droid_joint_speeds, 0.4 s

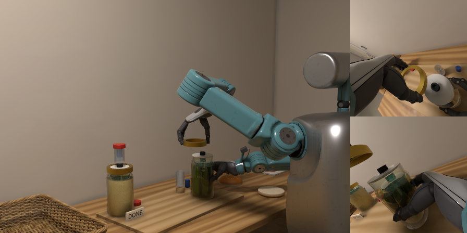R joints 71 -11 -83 67 -153 18 -69, 479 318 89, -24 91 -34, 97 26 0, 87, tips 15 -5 125, 21 96 125, 4 97 125. L joints -21 128 45 116 90 -102 120, 449 369 243, 0 0 -100, -30 -96 0, 83, tips 15 0 124, 21 -98 125, 4 -98 125. Torso joints 258. Base. Camera -959 930 529, 94 -32 -13, -32 -95 -1

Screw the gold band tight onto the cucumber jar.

[0.00, 0.00, 0.00, 0.00, 0.00, 0.00, 0.00, 0.25, 0.000, 0.000, 0.000, 0.000, 0.000, 0.000, 0.000, 0.000, 0.000, -0.33, 0.44, 0.02, -0.28, 0.20, 0.09, 0.50, 0.29, 0.000, 0.000, 0.000, 0.000, 0.000, 0.000, 0.000, 0.000, 0.000, 0.000, 0.000, 0.000, 0.000]
